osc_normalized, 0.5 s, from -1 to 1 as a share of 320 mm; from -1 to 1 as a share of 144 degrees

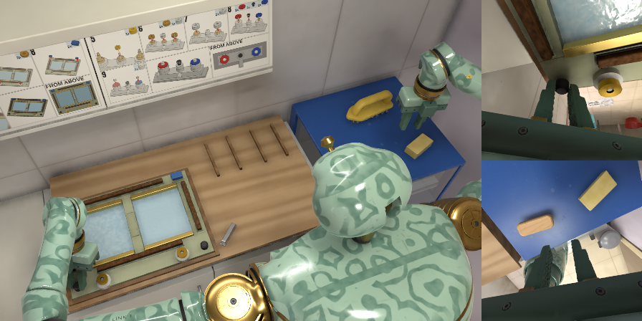R 399 -367 1060, 0 0 -100, -25 -97 0, 28. L 346 545 898, -32 18 -93, -50 -87 0, 19. Base. Camera -158 325 1938, 55 -21 -81, -35 -94 1

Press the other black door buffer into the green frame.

[0.000, 0.000, 0.000, 0.000, 0.000, 0.000, 0.49, -0.001, -0.001, -0.055, 0.000, 0.000, 0.000, 1.00, 0.000, 0.000, 0.000]
